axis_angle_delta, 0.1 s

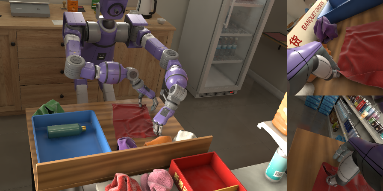R 471 149 20, 3 4 -100, 47 88 5, 51, tips 15 14 124, 21 79 126, 4 80 125, -13 80 121. L 696 105 22, 0 0 -100, -53 85 0, 0, tips 14 -40 125, 19 -50 125, 5 -48 126, -12 -46 122. Base. Camera 1686 -533 927, -75 40 -52, 38 91 16

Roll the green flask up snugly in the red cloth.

right position: 0.7 0.9 0.0; rotation: 0.33 -0.93 -0.14 0.1; gripper: 5.1; thumb: 0.0 -0.1 0.0; index: 0.0 0.0 0.0; middle: 0.0 0.0 0.0; ring: 0.0 0.0 0.0
left thumb: 0.3 -2.0 -0.8; index: 0.0 1.2 -0.5; middle: 0.0 0.6 -0.4; ring: 0.0 -0.1 0.0
base: 0.0 0.0 0.0
